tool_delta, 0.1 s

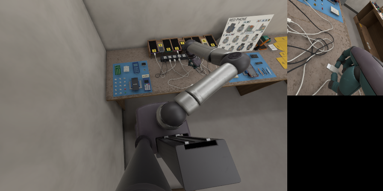R 441 721 558, 0 100 0, 93 0 -36, 4, tips 18 33 106, 18 60 107, 6 45 63, -10 43 56, -22 42 51. Base. Camera 793, 0 93 36, 100 0 0

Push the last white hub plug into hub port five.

R532462508500500461496t501511495i502489494m500500500r500500500l501499501 B500500500
